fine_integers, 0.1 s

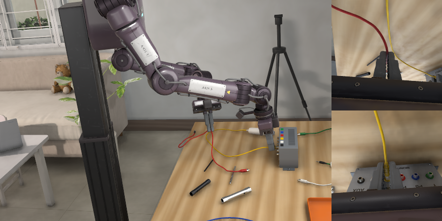R 561 -146 848, 17 -4 -98, 22 97 -1, 9. L 347 -5 879, 6 -50 -87, 99 12 0, 3. Base. Camera 282 -1626 1606, -6 93 -36, 99 2 -11
56077,-14609,84824,3312,29482,-384,933,34708,-454,87865,17921,20285,-4791,273,0,0,0

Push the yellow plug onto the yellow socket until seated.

57176,-14860,84880,3329,29390,-362,0,34756,-454,87844,17922,20293,-4801,25,-13,-2,0
